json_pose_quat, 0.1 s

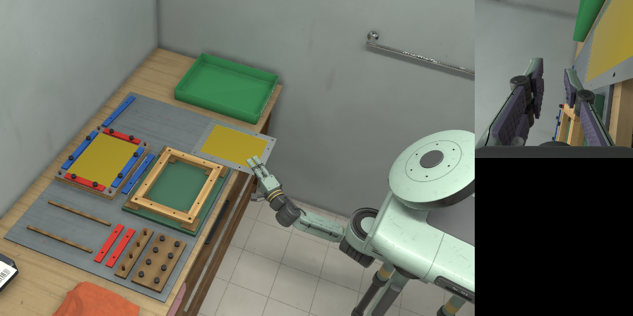R 711 -182 100, 87 -48 12, 3 -20 -98, 24. Base. Camera 237 1009 1457, 29 -63 -72, -86 -50 10
{"arm": {"position": [0.711, -0.182, 0.100], "rotation": [0.326, -0.383, 0.541, -0.674], "gripper": 0.024}, "base": [0.000, 0.000, 0.000]}

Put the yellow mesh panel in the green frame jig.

{"arm": {"position": [0.709, -0.178, 0.077], "rotation": [0.271, -0.282, 0.637, -0.665]}}
